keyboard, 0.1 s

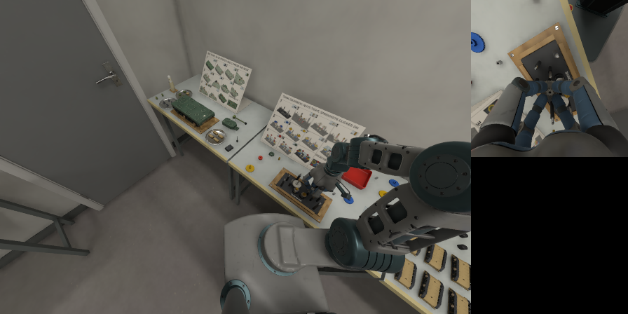R 353 660 296, 0 100 1, -91 0 42, 19, tips 0 -18 158, 19 0 158, 0 19 158, -18 0 158. Base. Camera 755, 0 82 58, 100 0 0

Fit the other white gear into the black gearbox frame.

> f4 x15
